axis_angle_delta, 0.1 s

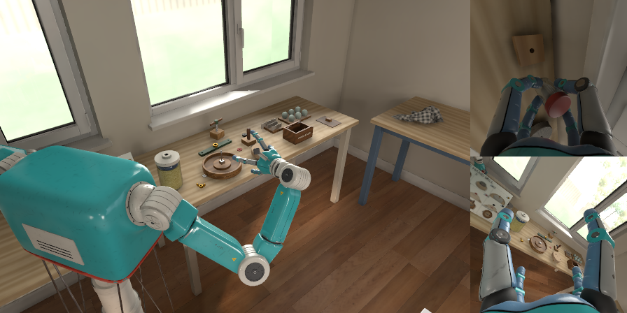R 369 -429 502, 59 80 -11, 80 -60 -7, 126, tips 0 -73 123, 72 0 123, 0 72 123, -72 0 123. L 330 682 148, 31 44 -84, -21 90 39, 29, tips 0 21 122, 21 0 122, 0 -21 122, -21 0 122. Base. Camera -517 -731 1103, 77 32 -55, 36 -93 -4

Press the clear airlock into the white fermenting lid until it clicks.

right position: 0.0 0.0 0.0; thumb: 0.0 0.0 0.0
left position: 2.6 -4.3 3.6; rotation: -0.15 0.30 -0.94 4.8; gripper: 1.4; thumb: 0.0 -1.1 -0.5; index: -1.8 0.0 -0.9; middle: 0.0 1.7 -0.8; ring: 1.7 0.0 -0.8
